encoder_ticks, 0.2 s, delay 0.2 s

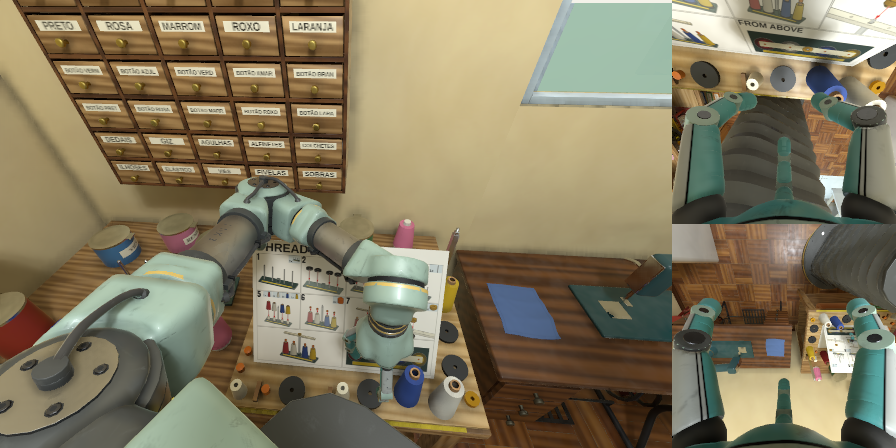R joints 155 56 -114 102 -110 150 76, 336 -339 1405, 0 0 -100, 0 100 0, 142, tips 0 -82 147, 71 41 147, -71 41 147. L joints 75 33 -89 136 -142 115 40, 323 111 1005, 0 0 -100, 91 -42 0, 70, tips 0 43 147, 37 -22 147, -37 -21 146. Torso joints 489. Base. Camera 95 47 1534, 63 43 -65, 57 -82 0
3811,2686,752,3211,792,3750,2911,142,0,-82,147,71,41,147,-71,41,147,2905,2421,1030,3598,432,3354,2505,70,0,43,147,37,-22,147,-37,-21,146,489,0,0,2048

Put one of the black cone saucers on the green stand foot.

3811,2686,752,3211,792,3750,2911,142,0,-82,147,71,41,147,-71,41,147,2811,2431,956,3540,325,3275,2496,70,0,42,147,37,-21,147,-37,-21,146,489,0,0,2048
